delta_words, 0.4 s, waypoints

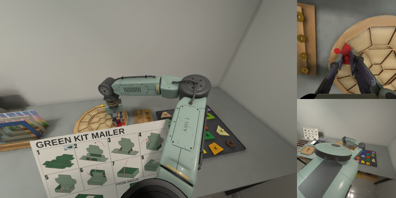R -184 512 408, 0 100 0, -95 0 -31, 21. Base. Camera 1352, 0 64 77, 100 0 0

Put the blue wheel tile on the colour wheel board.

R right 27 up 36 away 6 cw 6 open 13 B499501500
